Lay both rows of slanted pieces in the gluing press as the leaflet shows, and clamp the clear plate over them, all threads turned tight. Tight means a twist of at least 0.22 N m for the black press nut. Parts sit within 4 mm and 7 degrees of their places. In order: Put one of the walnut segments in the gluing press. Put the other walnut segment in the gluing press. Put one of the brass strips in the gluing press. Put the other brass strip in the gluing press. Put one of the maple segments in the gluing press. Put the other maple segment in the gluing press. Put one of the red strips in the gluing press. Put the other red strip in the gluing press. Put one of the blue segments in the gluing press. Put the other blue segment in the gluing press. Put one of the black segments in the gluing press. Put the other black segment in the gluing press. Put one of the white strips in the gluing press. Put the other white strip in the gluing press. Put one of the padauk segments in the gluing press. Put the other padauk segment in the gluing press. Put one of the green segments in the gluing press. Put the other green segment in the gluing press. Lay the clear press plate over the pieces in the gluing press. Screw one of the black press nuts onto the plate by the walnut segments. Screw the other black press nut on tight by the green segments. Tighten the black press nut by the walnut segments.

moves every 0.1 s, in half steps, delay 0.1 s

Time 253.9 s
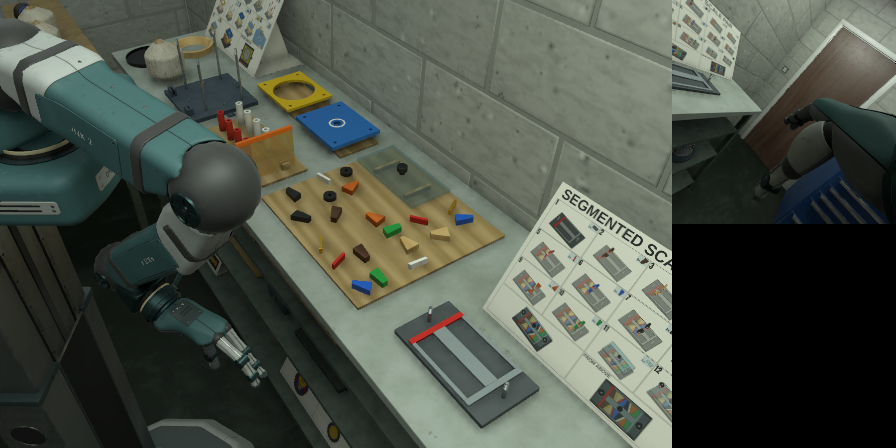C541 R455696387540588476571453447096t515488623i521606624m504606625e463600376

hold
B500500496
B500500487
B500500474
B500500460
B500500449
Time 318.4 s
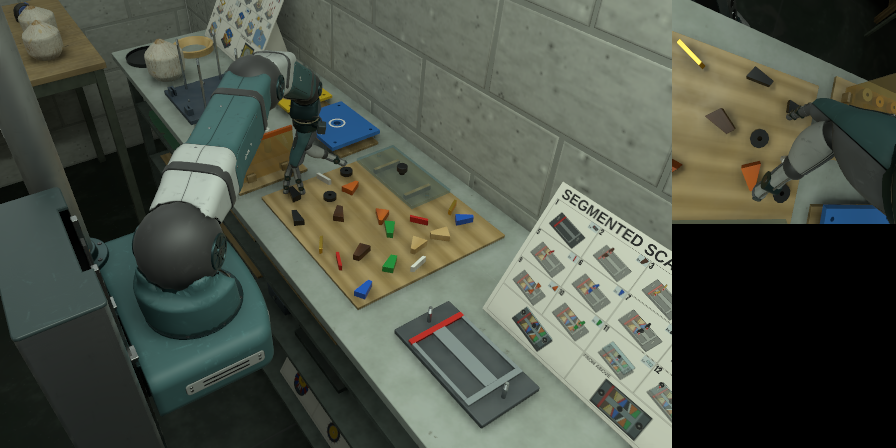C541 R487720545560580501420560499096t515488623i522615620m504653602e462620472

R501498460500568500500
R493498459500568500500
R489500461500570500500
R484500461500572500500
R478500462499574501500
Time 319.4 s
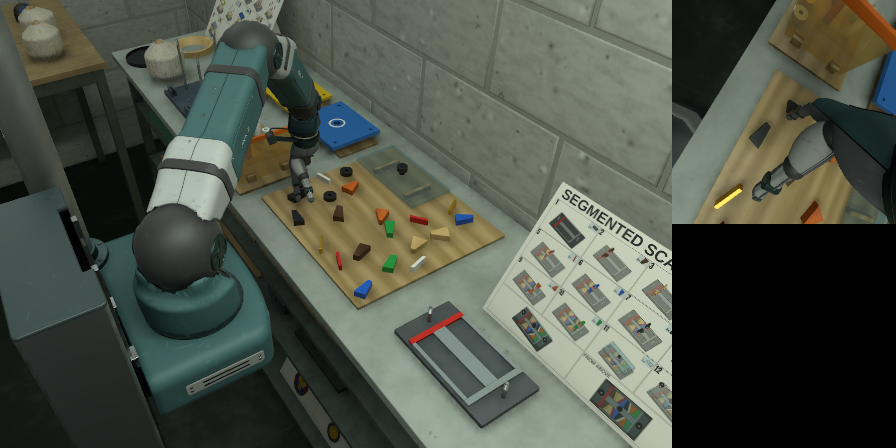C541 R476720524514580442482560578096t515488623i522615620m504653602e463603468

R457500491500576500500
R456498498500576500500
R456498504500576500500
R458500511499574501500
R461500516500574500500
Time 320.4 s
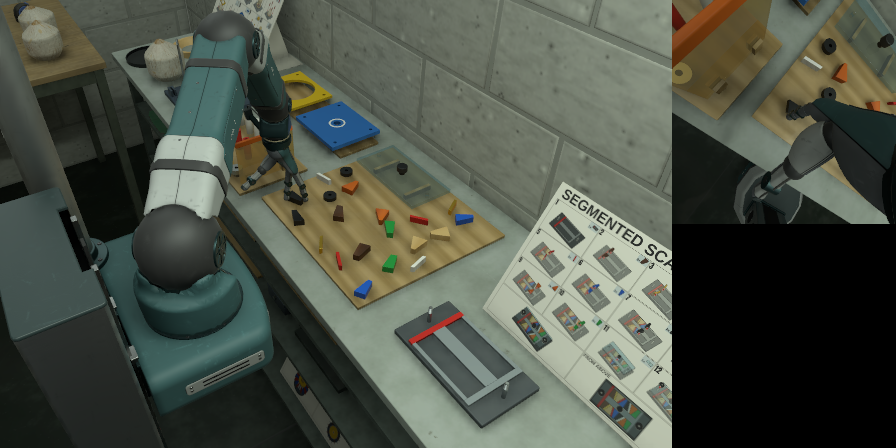C541 R453720531445580475573560532096t515488623i522615620m504653602e455599468

R485500535500566500500
R491500535500562500500
R493500534500560500500
R498500533500558500500
R500500530500552500500
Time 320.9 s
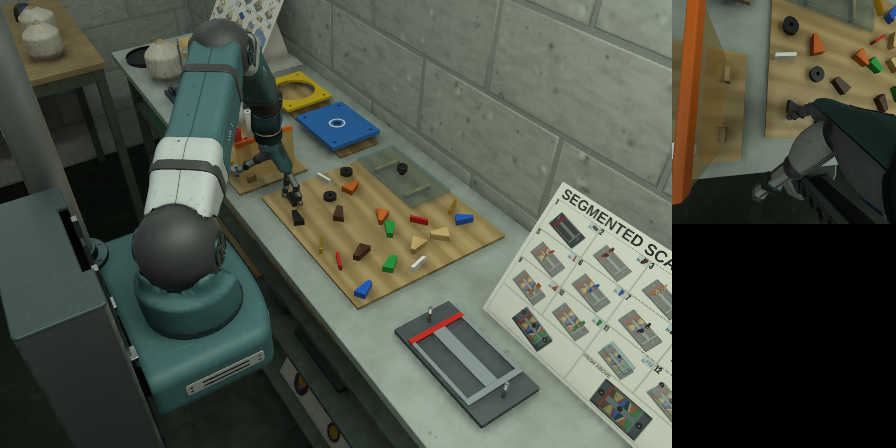C541 R449720542441580510579560486096t515488623i522615620m504653602e452603470

R502500518501530499500
hold
R501498501500502500500
R500498500500500500500
R500500497500498500500
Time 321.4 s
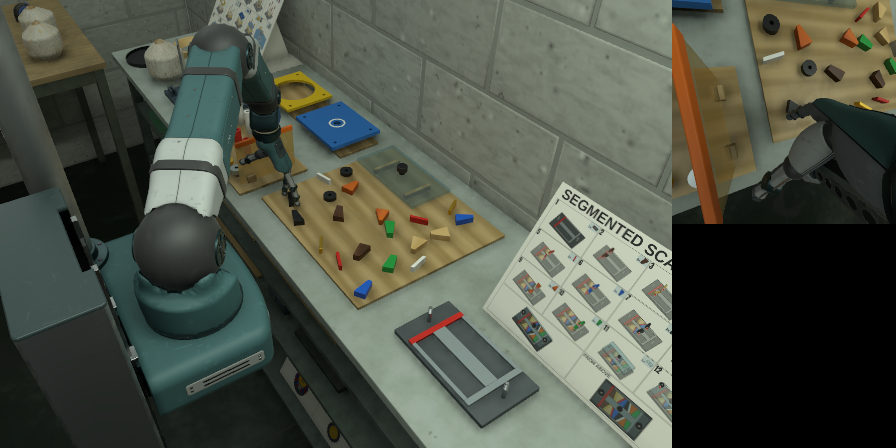C541 R450720546444580521574560471096t515488623i522615620m504653602e451605470

R498498493500486500500
R498492487500478500500
R502474491500482500500
R514458499500490500500
R544466510500488500500
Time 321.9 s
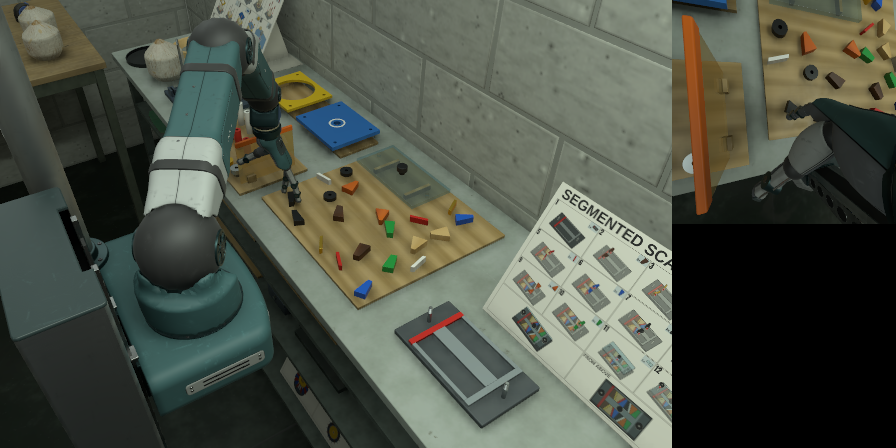C541 R450716544442580514577560480096t515488623i522615620m504653602e451603469

R575484516500480500500
R596496516500468500500
R603500514500460500500
R600500511500462500500
R591502512500468500500
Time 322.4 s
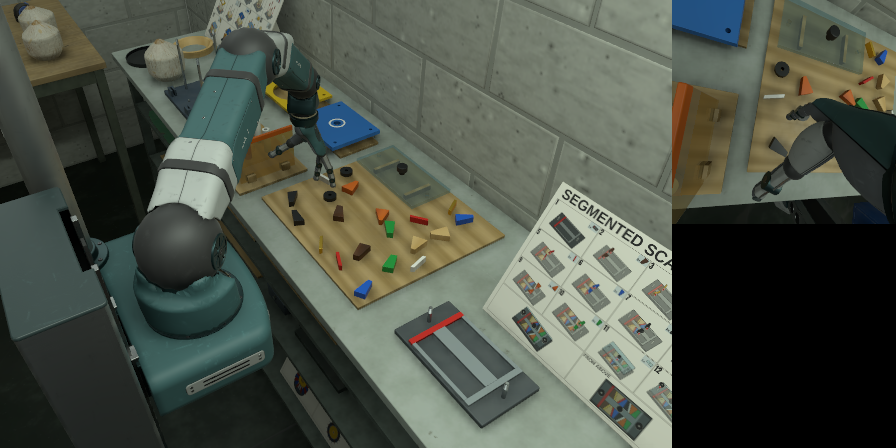C541 R472712547440580498580560501096t515488623i522615620m504653602e462607469

R573508511500478500500
R553512510501488499500
R527510506
hold
R500500500500500500500
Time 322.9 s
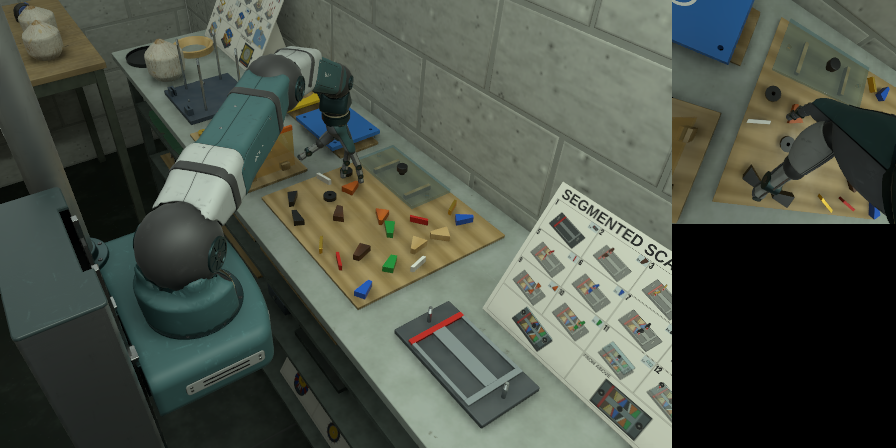C541 R487715549441580490579560513096t515488623i522615620m504653602e471618470

hold
hold
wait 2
R499508499
R499518499
R500524500
